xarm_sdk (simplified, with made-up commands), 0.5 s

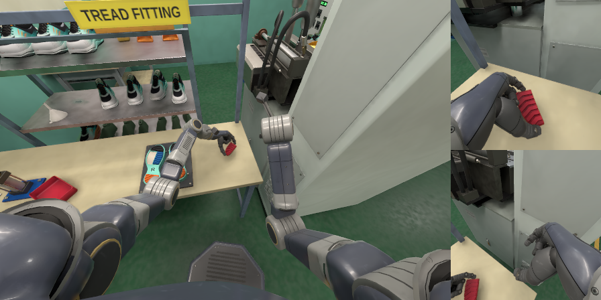R 545 -113 1075, 41 28 -86, 55 -83 -1, 32, tips 15 14 124, 15 80 126, 6 43 74, -10 40 66, -22 39 59. L 612 45 876, -25 -46 -85, -87 50 -1, 53, tips 15 0 124, 15 -92 125, 6 -44 72, -10 -40 65, -21 -39 58. Base. Camera 109 8 1505, 61 7 -79, 12 -99 0
right.set_servo_cartesian([544.6, -113.4, 1074.6, -179.5, -30.1, 33.5])
right.set_gripper_position(287)
right.move_thumb(14.7, 14.1, 124.3)
right.move_index(15.1, 79.6, 125.6)
right.move_middle(6.3, 43.4, 74.1)
right.move_ring(-9.8, 39.9, 65.7)
right.move_little(-21.6, 38.9, 59.3)
left.set_servo_cartesian([612.1, 45.4, 876.1, -179.3, -31.4, -120.2])
left.set_gripper_position(466)
left.move_thumb(14.9, -0.5, 124.3)
left.move_index(15.3, -92.3, 125.3)
left.move_middle(6.4, -43.9, 72.4)
left.move_ring(-9.8, -40.0, 64.7)
left.move_little(-20.9, -39.0, 58.3)
base.move(0.0, 0.0, 0.0)

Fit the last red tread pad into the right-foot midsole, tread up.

right.set_servo_cartesian([544.5, -112.8, 1074.7, -179.6, -30.1, 33.5])
right.set_gripper_position(289)
right.move_thumb(14.8, 13.9, 124.3)
right.move_index(15.2, 79.8, 125.6)
right.move_middle(6.3, 43.4, 74.2)
right.move_little(-21.4, 39.0, 59.0)
left.set_servo_cartesian([583.5, 165.8, 901.4, -177.9, -31.4, -111.9])
left.set_gripper_position(447)
left.move_thumb(15.0, -2.1, 124.4)
left.move_index(15.3, -91.5, 125.5)
left.move_middle(6.4, -43.9, 72.3)
left.move_ring(-9.9, -40.1, 65.1)
left.move_little(-20.6, -39.0, 58.3)
